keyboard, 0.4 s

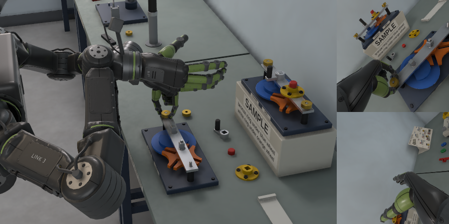R 66 544 1072, 75 -4 66, 65 21 -73, 96, tips 15 -12 123, 21 106 124, 4 106 125, -13 107 122, -28 104 102. L -18 946 1455, 0 100 0, -100 0 -1, 7, tips 3 -30 125, 28 -60 125, 7 -45 70, -10 -41 62, -22 -41 56. Base. Camera 1027, -1 54 84, 100 1 0

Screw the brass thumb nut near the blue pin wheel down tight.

L> thumb -9 16 1 index 10 -15 4
